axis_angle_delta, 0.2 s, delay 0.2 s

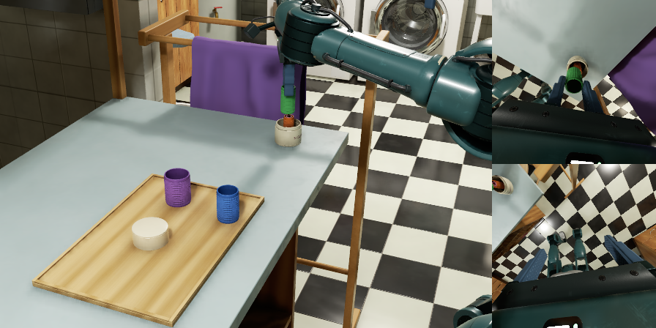R 386 -157 326, 0 0 -100, 0 -100 0, 110. L 579 116 139, -1 0 -100, 76 -65 -1, 32. Base. Camera -340 1045 633, 67 -58 -47, -66 -75 0

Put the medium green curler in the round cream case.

right position: 0.0 0.0 0.0
left position: 0.5 -1.0 -0.6; rotation: -0.28 -0.96 -0.01 0.3; gripper: 2.2
base: 0.0 0.0 0.0
